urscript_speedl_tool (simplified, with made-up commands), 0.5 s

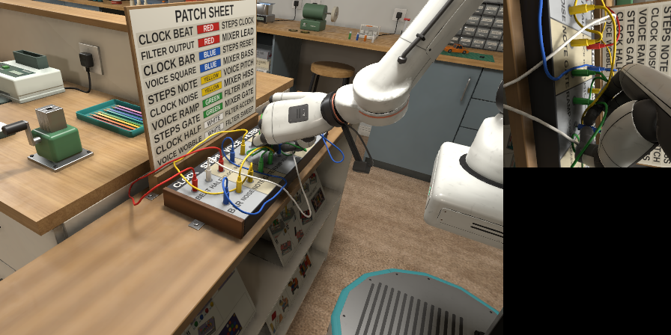R 86 363 704, -1 71 71, -100 -1 -1, 0, tips 23 54 155, 26 78 158, 9 64 90, -14 61 80, -32 59 73. Base. Camera 421, 3 51 86, 100 -6 0

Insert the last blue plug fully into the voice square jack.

speedl(in_tool([0.013, 0.000, 0.014, 0.01, 0.00, -0.01]), a=5)
rq_move(254)
set_thumb([0.000, 0.000, 0.000])
set_index([0.000, 0.000, 0.000])
set_middle([0.000, 0.000, 0.000])
set_ring([0.000, 0.000, 0.000])
set_little([0.000, 0.000, 0.000])
set_base([0.000, 0.000, 0.000])
